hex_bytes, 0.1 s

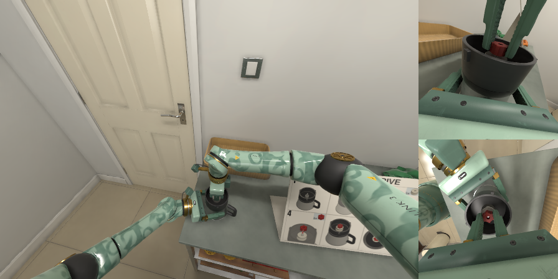R 31 547 306, 0 100 0, 11 0 99, 22. L 38 620 308, 95 20 23, 24 -1 -97, 94. Base. Head 3 40. Camera 670, 0 64 77, 100 0 0

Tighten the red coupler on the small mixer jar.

800800800800800800B258008008008008008003BD800800800800800
